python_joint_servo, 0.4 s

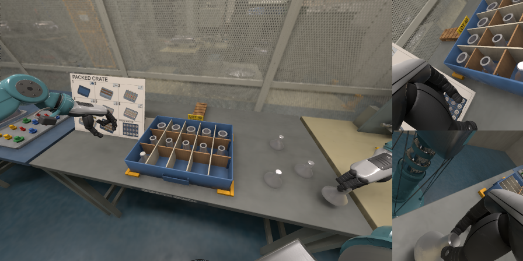R joints 112 125 -101 105 119 -97 -96, 186 -517 956, 0 0 -100, 17 99 0, 8, tips 15 30 124, 15 62 125, 7 44 70. L joints 97 38 -83 71 104 -63 -28, 619 180 1017, 0 0 -100, -54 84 0, 20, tips 15 -22 124, 15 -71 125, 7 -43 74. Torso joints 287. Base. Head -18 41. Camera 156 -27 1350, 71 -24 -66, -31 -95 0
right.servo_j([1.960, 2.173, -1.769, 1.832, 2.079, -1.699, -1.673])
right.gripper.move(0.008)
right.move_thumb(0.015, 0.030, 0.124)
right.move_index(0.015, 0.062, 0.125)
right.move_middle(0.007, 0.044, 0.070)
left.servo_j([1.696, 0.658, -1.445, 1.234, 1.807, -1.091, -0.483])
left.gripper.move(0.020)
left.move_thumb(0.015, -0.022, 0.124)
left.move_index(0.015, -0.071, 0.125)
left.move_middle(0.007, -0.043, 0.074)
torso.move(0.287)
base.move(0.000, 0.000, 0.000)
head.move(-0.320, 0.722)

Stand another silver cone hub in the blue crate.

right.servo_j([1.900, 2.105, -1.555, 1.922, 2.205, -1.756, -1.480])
right.gripper.move(0.000)
right.move_thumb(0.016, 0.042, 0.121)
right.move_index(0.017, 0.049, 0.121)
right.move_middle(0.007, 0.044, 0.065)
left.servo_j([1.681, 0.651, -1.448, 1.219, 1.808, -1.082, -0.496])
torso.move(0.292)
head.move(-0.319, 0.722)
